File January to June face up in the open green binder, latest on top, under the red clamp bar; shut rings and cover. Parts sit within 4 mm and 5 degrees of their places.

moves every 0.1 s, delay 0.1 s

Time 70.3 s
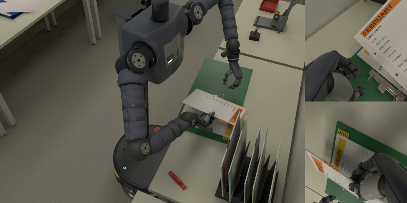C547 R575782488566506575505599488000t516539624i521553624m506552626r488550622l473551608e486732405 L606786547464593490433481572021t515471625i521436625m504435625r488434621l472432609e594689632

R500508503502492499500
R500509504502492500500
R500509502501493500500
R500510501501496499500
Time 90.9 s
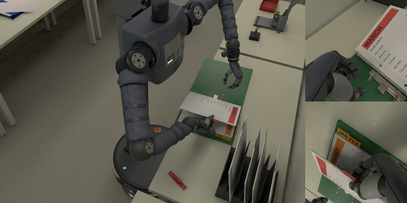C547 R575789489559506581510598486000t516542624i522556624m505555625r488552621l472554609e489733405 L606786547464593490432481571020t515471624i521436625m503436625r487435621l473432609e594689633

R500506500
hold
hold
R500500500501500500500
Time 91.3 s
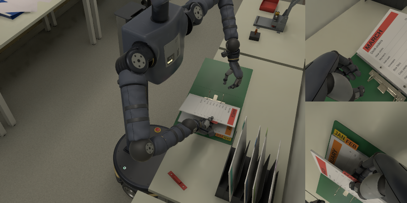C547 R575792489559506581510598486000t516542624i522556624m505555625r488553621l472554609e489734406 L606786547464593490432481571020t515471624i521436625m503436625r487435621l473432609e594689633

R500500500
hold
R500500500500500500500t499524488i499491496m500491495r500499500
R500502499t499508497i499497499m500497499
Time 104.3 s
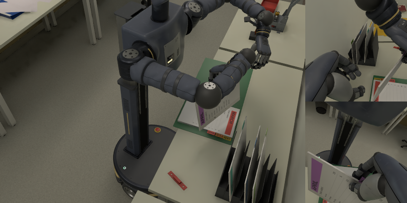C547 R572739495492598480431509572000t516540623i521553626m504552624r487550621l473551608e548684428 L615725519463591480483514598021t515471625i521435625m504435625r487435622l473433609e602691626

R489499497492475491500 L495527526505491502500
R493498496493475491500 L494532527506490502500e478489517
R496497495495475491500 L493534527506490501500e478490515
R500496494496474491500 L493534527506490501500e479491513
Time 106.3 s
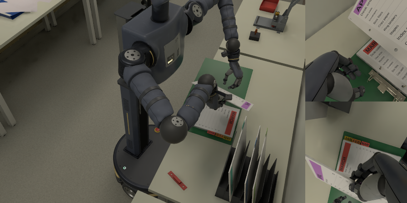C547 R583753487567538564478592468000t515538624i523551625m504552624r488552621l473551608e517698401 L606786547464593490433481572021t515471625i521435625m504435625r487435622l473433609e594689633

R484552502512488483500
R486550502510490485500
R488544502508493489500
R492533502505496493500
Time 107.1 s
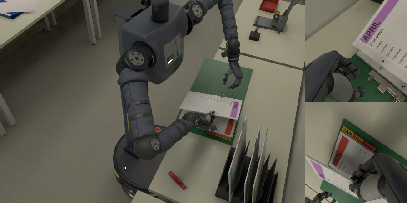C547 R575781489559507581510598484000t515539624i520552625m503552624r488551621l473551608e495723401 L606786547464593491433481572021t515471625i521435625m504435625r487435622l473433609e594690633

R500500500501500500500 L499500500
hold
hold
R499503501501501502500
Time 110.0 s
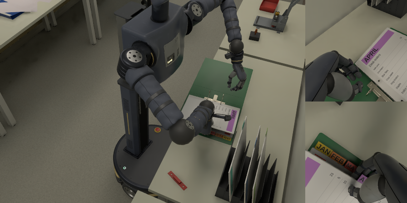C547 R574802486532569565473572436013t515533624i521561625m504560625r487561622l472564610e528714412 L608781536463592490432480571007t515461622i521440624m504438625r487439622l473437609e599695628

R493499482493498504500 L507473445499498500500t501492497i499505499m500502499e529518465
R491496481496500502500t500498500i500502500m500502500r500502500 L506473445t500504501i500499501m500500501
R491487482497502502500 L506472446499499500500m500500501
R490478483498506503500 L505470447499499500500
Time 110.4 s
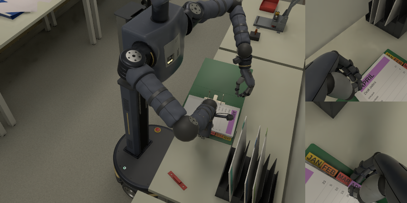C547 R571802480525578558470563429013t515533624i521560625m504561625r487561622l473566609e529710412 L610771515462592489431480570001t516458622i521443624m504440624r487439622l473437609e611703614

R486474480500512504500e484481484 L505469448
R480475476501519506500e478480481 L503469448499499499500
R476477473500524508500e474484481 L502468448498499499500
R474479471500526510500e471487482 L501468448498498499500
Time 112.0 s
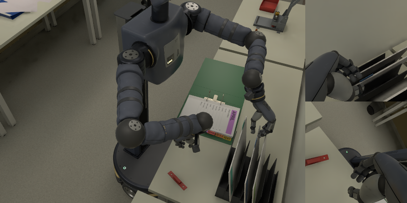C547 R535768433528595512408524532017t515531624i521563625m504562625r487563622l473566609e480689392 L604737426478594474414494550012t515467624i521440626m504439625r487439622l473437609e618701529

R487488482499518506500
R491492489500511504500
R495497494500506502500
R499499498
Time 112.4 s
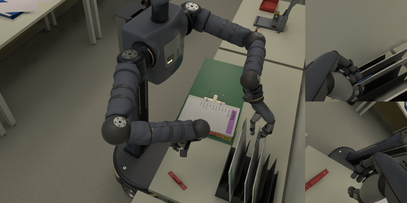C547 R530763425523597504418517554017t515531624i521563625m504562625r487563622l473566609e471686392 L603738426479594473413495549012t515467624i521440626m504439625r487439622l473437609e617701528

hold
hold
hold
hold
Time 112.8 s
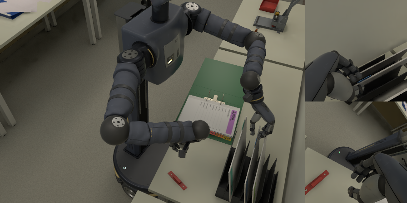C547 R529763424521598504419516557017t515531624i521563625m504562625r487563622l473566609e470686392 L603738426479594473413495549012t515467624i521440626m504439625r487439622l473437609e617701528

L501505500
L503511500
L504519500
L504524500
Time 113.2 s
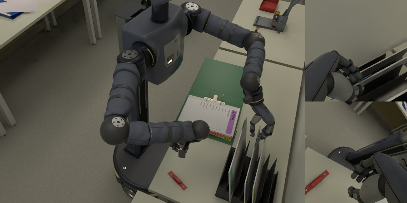C547 R529763424522598504419516557017t515531624i521563625m504562625r487563622l473566609e470686392 L604741426479594473413495549012t515467624i521440626m504439625r487439622l473437609e617702528

L503525500
L503521499t500495500i500505500m500505500r500504500l500504500
L501514500500499500500i500506500r500505500
L500508500t500494500i500506500m500506500r500505500l500504500
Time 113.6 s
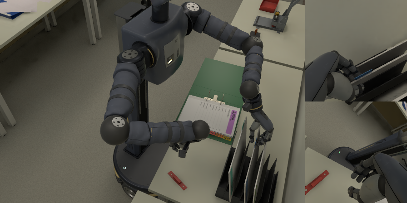C547 R529763424522598504419516557017t515531624i521563625m504562625r487563622l473566609e470686392 L606751425479594473413495549009t515465625i521441626m504441626r487440622l473439609e616708529

L498505501t500495500i500501499m500500499r500505500l500504500
Lt500495500m500499499r500501500l500504500e500498500
L497502501t500494498i499507498m500504499r500502499l500507500
Lt502481491i499515495m500509497r501504498l500506500
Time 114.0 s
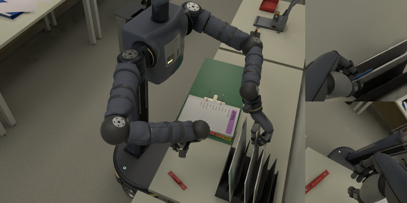C547 R529763424522598504419516557017t515531624i521563625m504562625r487563622l473566609e470686392 L606752425480594473413495549003t515459625i521442626m504441625r487443622l473444609e616708529

L498501501t504470483i498522491m501513495r501506498
L497497502500502499500t505467480i498523489m501512494
L496490505499504497500i497522490
L496480510497506495500t504467481
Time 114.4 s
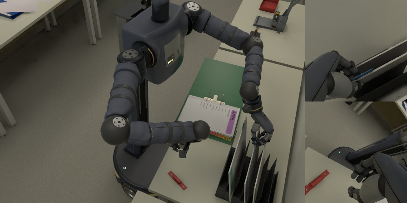C547 R529763424521598504419515557017t515531624i521563625m504562625r487563622l473566609e470686392 L606752426481594473414497550000t516458624i523445626m505444625r488445622l473448609e616708530

L498472518496507493500l500502499
L502469530496506492500
L508470539496505492500e517485540
L514475548497502493500e517485550
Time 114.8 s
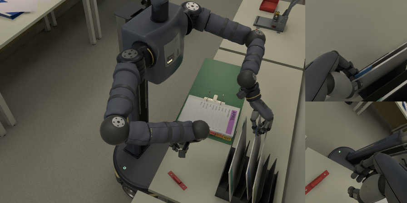C547 R529763424522598504419516557017t515531624i521563625m504562625r487563622l473566609e470686392 L607741435489594469419509557000t516458623i520444626m504445625r488447621l473450608e621704538

L518481554498500495500i500524489m500509496
L521486558498500498500
R500499502 L523489559499500499500
R503497505500501501500 L524493559e498490568
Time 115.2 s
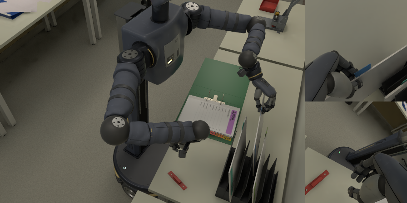C547 R529763424522598504419516557017t515531624i521563625m504562625r487563622l473566609e470686392 L616733457495594465420517557000t516458623i519444626m504446625r488448620l473450608e627700561

R507494510500502502500 L524495559t503468482m501508496r500502499
R514490519499505504500 L525495558
R521485528499508505500 L524495558
R528480536500510506500 L522495555501502500500
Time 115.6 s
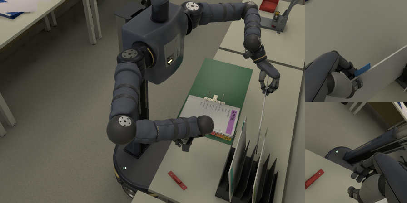C547 R532761428519598503421513560017t515531624i521563625m504562625r487563622l473566609e475685392 L625731479495594465420517557000t516458623i519443626m504446625r488449620l473450608e624697590

R532477542500511508500 L517495549502505499500
R534476544500512509500 L509493537503510497500t502469483i500525488
R534476543500513508500e551488512 L502491525505514496500
R534476543501513508500e548487515 L496490513507518493500
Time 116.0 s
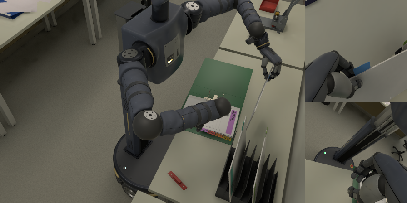C547 R545751445507600500431505572017t515531624i521563625m504562625r487563622l473566609e496682394 L632729500495595468425517564000t516457623i520443627m504446625r488449620l473450608e613693612

R534477543501513509500e548489519 L493490506508521490500
R534477544501513509500 L493493503508523489500t501471484r500502499
R534477544501513509500 L492497502506523492500
R534477544501513508500 L485503501503523498500
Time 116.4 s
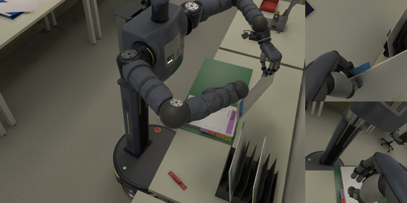C547 R561740466492600501448495585017t515531624i521563625m504562625r487563622l473566609e517677401 L630726505501598481453517587000t516457623i520443626m504446625r488448620l473450608e611691615

R534478544501512508500 L477510500500522504500
R533479545501512508500 L469516499496521511500
R532480544501512507500 L465519498494520516500e498504503
R528482539501510506500 L467519497493517517500
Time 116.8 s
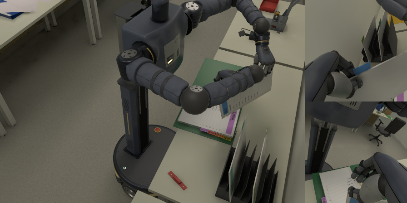C547 R575730485480598504465489593017t515531624i521563625m504562625r487563622l473566609e534675414 L619731504486597481481516597000t516457623i520443626m504446625r488448620l473450608e611692616

R523485533501508505500 L471517497494514515500
R516490523501506503500 L478512498496510511500
R509494513501504502500 L486507498497506507500
R503497506 L493503499498502504500t500471485i499526487r501503499
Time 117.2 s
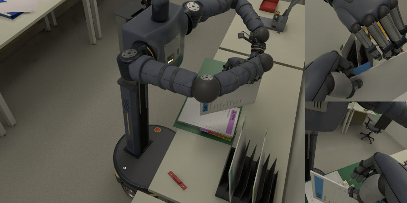C547 R585725498474596508477486596017t515531624i521563625m504562625r487563622l473566609e544673425 L607737504464591479496521598000t516457623i520443626m504446625r488448620l473450608e611695615

hold
R500500500
hold
R500501499
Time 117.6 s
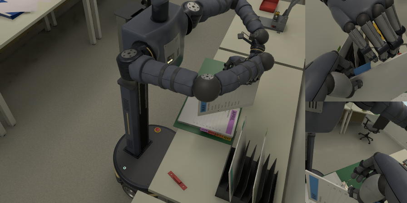C547 R585724499473596509477485596017t515531624i521563625m504562625r487563622l473566609e545673426 L606738503462590478496522597000t516457623i520444626m504446625r488449620l473450608e611695615

R499506499501500499500
R499512498502500499500
R499519497503500498500
R500524497504501498500 Lt499471485m500507497
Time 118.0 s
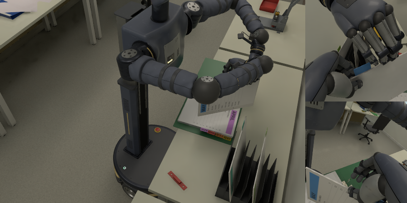C547 R585728499474596510477484596017t515531624i521563625m504562625r487563622l473566609e544675425 L606738504462590478496522597000t516457623i520444626m504446625r488449620l473450608e611695615

R500524498
R501520499501500499500t500503500i500496500m500496500r500495500l500496500
R501515501t500504500i500495500m500495500l500495500
R500510501t500504500i500495500m500495500r500494500l500495500
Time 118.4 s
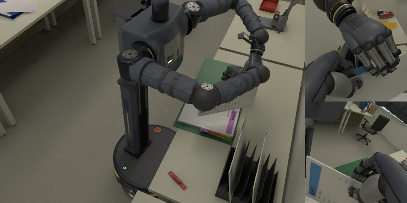C547 R585736498476596514477481596016t515531624i521562625m504562625r487562622l473565609e544681423 L606738503462590478496522597000t516457623i520444626m503446625r488449620l472450608e611695615

R500505500t500504500i500494500m500495500r500494500l500495500
Rt500503500i500494500m500495500r500494500l500495500
Rt500503500i500499499m500495500r500494500l500495500
Rt500504500m500495500l500495500
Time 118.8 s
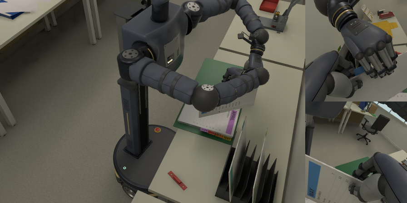C547 R585739498476596514477481595003t515536624i521555626m504554625r487554622l472557609e544683423 L606738503462590478496522597000t516457623i520444626m503446625r488449620l473450608e611695615

Rt500501500i500500499m500499499r500499499l500496500
Rt501512496i500491498m501497498r501496498l500495500
Rt503525489i499484495m501493496r501495498l501498499
Rt505534481i498479491m501490494r501494498l501497499
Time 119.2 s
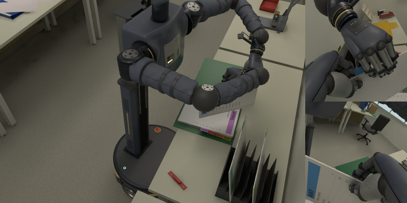C547 R585739498476596514477481595001t515538624i521554625m504553625r487553622l472553610e544683423 L606738503462590478496522597000t516457623i520444626m503446625r488449620l473450608e611695615

Ri498481491l502497499 Lt499472485r500503498
Rt505533482i498480491m501489495r501494497l501497499 Lt498477489i499522490m501505498r500503499
Ri497480490 L500499500500501500500t499491497i500509497m500502499r500501500
Ri498479490 Lt500501500i500499500m500499500r500499500l500499500
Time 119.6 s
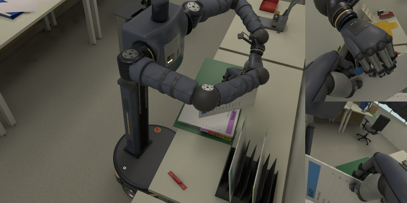C547 R585739498476596513477481595000t515540623i521553625m504552625r487552622l472553610e544683424 L606738503462590478496522597000t516457623i521444626m503446625r488449620l473450608e611695615

Rt504533482 L500497501t500502500i499498500m500498500r500498500l500498500
L501493501t500503500i499497500m500497500r500497500l500496500
L503485501t500504500i500497500m500497500r500496500l500495500
L506479502t500509500i500491499m500491499r500489501l499489501
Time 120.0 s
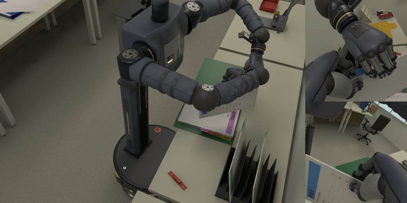C547 R585739498476596513477481595000t515540623i521553625m505552625r487551622l472552609e545683424 L606736503462590478497522597004t516460624i520439627m503443626r488446621l473447608e611695615

R497498500500498500500 L508477505501499500500t500509500i501492498m501491499r500489500l501491501
R494496499498495499500 L510478507501498500500i501497499r500492500l500490501
R488492500496489498500 L509483510501497501500t499504501i501501500m500499501r500497500l500494500
R481490499494484498500r501497499 L508490513502497501500i500503500r500500501
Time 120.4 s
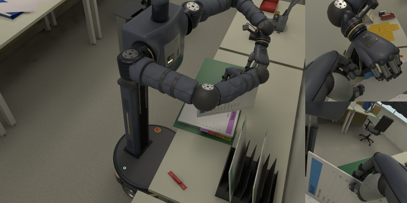C547 R584739498476597510472483594000t516540623i521553626m505551625r487549621l473550609e545682424 L610726506462590478495521598021t515469624i521432626m504433625r488435621l473436609e610693616

R476488500493479497500 L507495516502497500500l500498500
R474488499491475495500 L506497516502496500500m500501500
R475489498491474493500 L506498516502496501500
R476491498491474492500 L506499516503496501500
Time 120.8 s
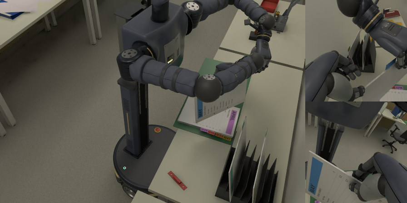C547 R574734497482598492442496581000t516539623i521553626m505551625r488549621l473550609e546675427 L613724512463590479489518598021t515471625i521435625m504435626r488435622l473433609e607691621

R480492497492474491500 L506500516503496501500
R484493496492474491500i498478489m500491495 L505502516503495500500
R488493495493474490500 L502508518503495500500
R492494494495474489500 L499514520504494501500
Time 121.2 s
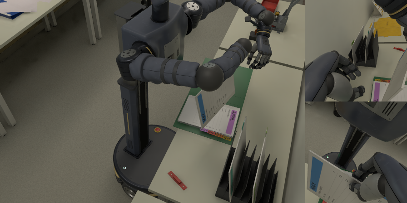C547 R567731494501597476416514553000t516539623i521553626m504551625r488549621l473550609e547666432 L616725519463591480482514597021t515471625i521435625m504435626r488435622l473433609e603690625

R496494493496474489500 L497520521504493501500
R499494492497474489500e495484504 L495525522505492501500
R503495491498475489500 L495528523505492501500
R507496490499475488500 L494529523505492501500
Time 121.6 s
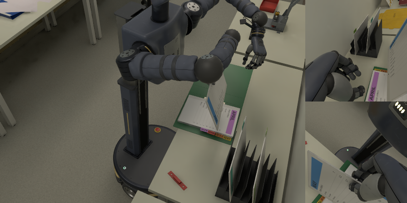C547 R567729491527593476406531516000t516539624i522552626m504551625r488550621l473550609e546660434 L615734529464591482472507596021t515471625i521435625m504435626r488435622l473433609e595688632

R510496490501474488500 L494529523505492501500
R512497489503474488500 L494529523505491501500
R514499488504475488500 L493529523505491502500
R516501488505475488500 L493529523505492502500e486496507
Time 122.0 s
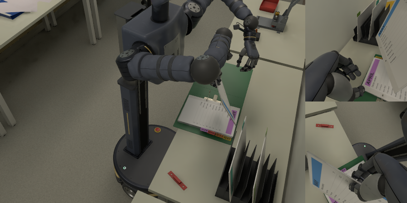C547 R571728488546588490412545486000t516539624i522552625m504551625r488550621l473550609e542657430 L613745537464592484461501592021t515471625i521435625m504435626r488435622l473433609e587685637

R517504488507475487500 L494529523505492501500e486497507
R517507489508476487500 L495528522505492501500
R515511490510477487500 L494529520506492501500
R514515491511478487500 L494529516506492501500
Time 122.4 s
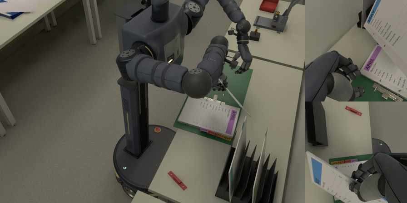C547 R580730484562576522435564460000t516539624i522552625m504551625r488550621l473550609e535662419 L610759549464592486449493586021t515471625i521435625m504435626r488435622l473433609e581683640

R511521492513479486500 L494530509505492501500
R507527495514480485500 L495531503504493501500
R502535498515482484500e465545470 L495532496504493501500
R497542501516484483500t503534482r500498499e463549474 L495531491504493500500
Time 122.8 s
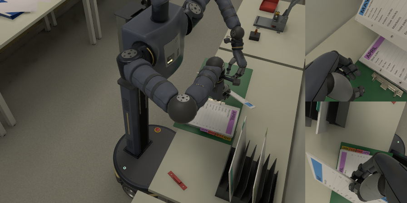C547 R585739482564555554464583458000t516538624i522552625m504551625r488550621l473550609e523676405 L608773552464592488440486579021t515471625i521435625m504435626r488435622l473433609e583682639

R491549504516486482500e460558481 L496528490504494500500
R486555507516488482500e459563488 L497524491503495500500
R483558509514491483500e461562496 L497517494502496500500
R482558510512494485500e463560503 L498511496
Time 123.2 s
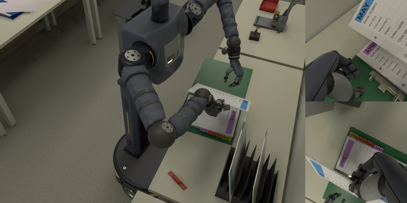C547 R581759485562524575495596474000t515538624i522551625m504551625r487550621l473550609e507700397 L606784548464593490434482573021t515471625i521435625m504435626r488435622l473433609e591688635

R484552510509496489500e471551508 L500505498501499500500
R488543508506498493500e476542511
R494529504503500496500e484529509
R497517501e490517506
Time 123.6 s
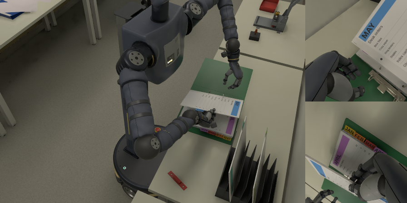C547 R575779489559506580511598484000t515538624i522551625m504551625r487550621l473550609e495721400 L606786547464593490433481571021t515471625i521435625m504435626r488435622l473433609e593690633

R499507500501500500500e496507503
Re499502501
hold
hold
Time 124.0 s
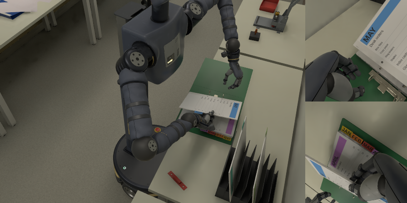C547 R575782489559506580512598484000t515537624i522551625m504551625r487550621l473550609e492726402 L606786547464593491433481571021t515471625i521435625m504435626r488435622l473433609e593690633

R500502501502501501500
R500506501504502502500
R500511502505502504500e498508504
R500514502505502505500
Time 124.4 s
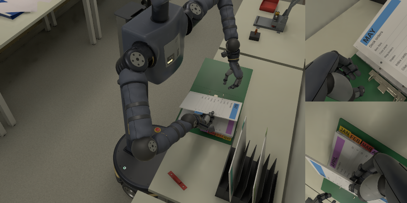C547 R575784489561505579509599487000t515537624i522551625m504551625r487550621l473550609e492727402 L606786547464593491433481571021t515471625i521435625m504435626r488435622l473433609e593690633

R499514502
R499512501502500501500
R499511500501500501500
R499510500
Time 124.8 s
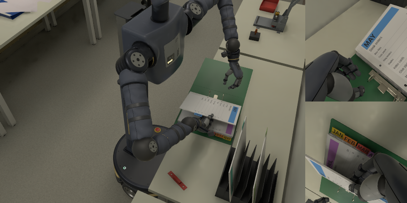C547 R575789490562504579505599491000t515538624i522551625m504551625r487550621l473550609e492730404 L606786547464593490433481571021t515471625i521435625m504435626r488435622l473433609e593690633

R500509500t504536481m501492496
R500506500
hold
hold
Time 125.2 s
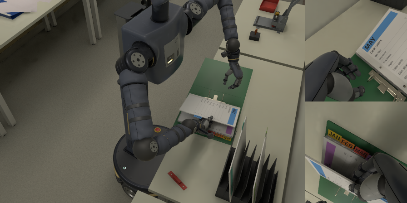C547 R575793490562505579504599491000t515538624i522551625m504551625r487550621l473550609e493731405 L606786547464593491433481571021t515471625i521435625m504435626r488435622l473433609e593690633

hold
R500501499499500500500t501519493i499490496m500496498r500499500
R501504498497499502500t499500500i500499500m500499500r500499500
R501506497493498506500t500499500i500502500m500502500r500502500l500502500
R501508497488496509500t500498500i500503500m500503500r500503500l500503500
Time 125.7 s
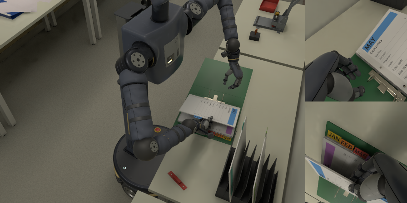C547 R575794490561507579503599489000t515536625i522551625m504551625r487551622l473550609e494731405 L606786547464593491433481571021t515471625i521435625m504435626r488435622l473433609e593690633

R501508498483494513500t500498500i500504500m500504500r500504500l500505500e535481500
R501507499479493515500t500495500i500507500m500507500r500508500l499509500e544478504 L500499499t500496500i500504500m500504500r500504500l500504500
R501505498478493516500t500498500i500507500m500506500r500508500l499509500e547478509 L500496493t501495499i500502500m500502500
R500504498478493516500i499506500e547479513 L501491483500500501500t501487496i500506498m500504498
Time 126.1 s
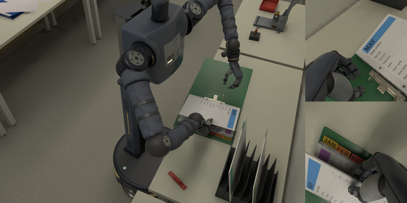C547 R575798489551535578488593466008t515533625i522556625m504556625r487555622l473556609e507724405 L606786547464593491433481571019t515470625i521436625m504436626r488436622l473434609e593690633

R499503495478493516500i499503500l500504501e545480517 L502482467501500502500t500497499i500502499m500502499
R498502493480494515500i499500500l501503501e539482518 L503475453502500503500t501493498i500505499m500503499
R497501489484496511500t500501500 L503471445t501490497i500506499m501504500
R495501485488497508500 L502470442501499502500t501488496i500507498m501503499
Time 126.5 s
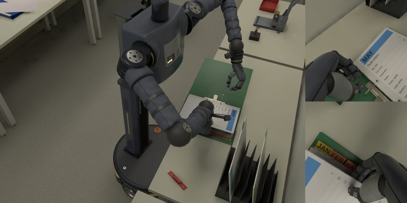C547 R574801486532568566474574438014t515532625i521562625m504560625r487561622l472565610e525716411 L606779534462592492433478571007t515462623i521440624m504440624r488439622l473437609e600694628

R493499482493499505500i500499500l500499500 L499468442t499508503i500497502m500498501
R492496481495500503500t500498500i500501500m500502500r501502500l500500499 L497466443500499501500t499512504i500495502
R490488482497502502500i500502500 L495465445500498500500e530503453
R490479483499505502500m500502500 L493465446500497499500e528499447
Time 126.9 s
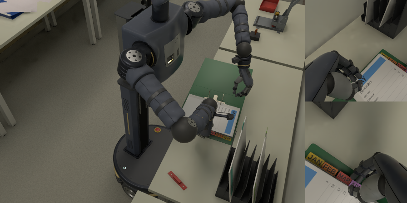C547 R571801479525578557469562428013t515533625i521561625m504561625r487562622l473565609e528712411 L606766510460591492433476570007t515462623i521441625m504440625r488439622l473437609e614700610

R486475481500512504500i500501500l499500500 L490463447499497498500e524497445
R480476478500519507500 L487462448499497498500e521494446
R476478474500523508500 L485462449498496497500e516492442
R475480471500526509500 L484462450498496496500e512488441
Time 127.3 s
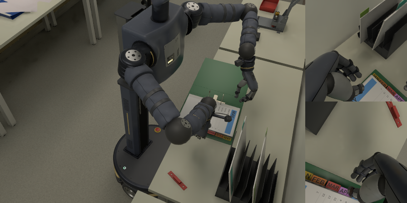C547 R565791470529580552454559434017t515531625i521563625m504563625r488563622l472565609e521705405 L602750487462592490429478567013t515467624i521439626m504439625r488439622l473437609e624699587

R475481471500527510500 L483463449497495496500e507486439
R475481471500527510500 L482466448497494495500e502485436
R476481471500527510500 L483472446497493495500e497485436
R476481470500527510500 L484478444497493495500e491486436
